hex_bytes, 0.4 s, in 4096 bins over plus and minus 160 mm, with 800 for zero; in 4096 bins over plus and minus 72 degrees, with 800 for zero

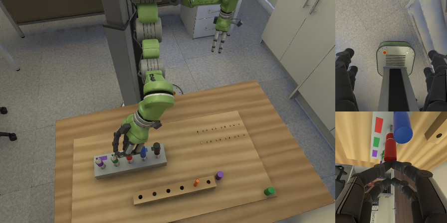R -138 661 278, -49 83 -27, 50 2 -87, 0, tips 18 -6 147, 18 7 146, -18 6 148, -18 -7 147. L 290 752 952, 0 100 0, -26 0 -96, 126, tips 18 74 147, 18 -74 147, -18 -74 147, -18 74 147. Base. Camera 831, 2 84 55, 100 -2 0

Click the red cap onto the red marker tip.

8357F38327FD7FE802FF480587E7B98007537A880074E7978008B27977FC7F07FF800800800000800800800800800800800800800800800800800800800
